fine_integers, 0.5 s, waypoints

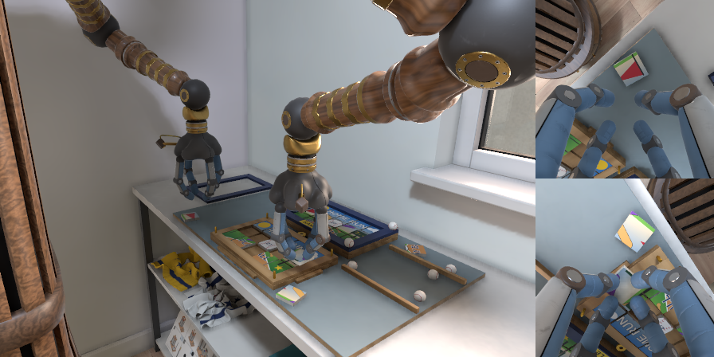R 439 -143 88, 0 0 -100, -10 100 0, 27, tips 0 -23 178, 25 0 179, 0 24 179, -25 -1 179. L 404 271 103, 0 -1 -100, -8 100 -1, 43, tips 0 31 179, 32 0 179, 0 -31 179, -31 0 179. Base. Camera -50 -713 488, 55 78 -31, 82 -58 0
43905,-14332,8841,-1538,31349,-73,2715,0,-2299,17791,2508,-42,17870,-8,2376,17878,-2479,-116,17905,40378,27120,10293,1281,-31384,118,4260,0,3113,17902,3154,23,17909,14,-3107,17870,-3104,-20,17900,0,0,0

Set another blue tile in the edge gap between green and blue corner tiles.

45236,-8814,8558,-15279,27450,73,1236,0,-350,16644,-642,-43,15871,-8,-674,15929,771,-17,15854,38266,30676,6536,-2431,-31307,57,4251,0,3121,17902,3170,22,17915,7,-3117,17866,-3116,-22,17896,12,6,3
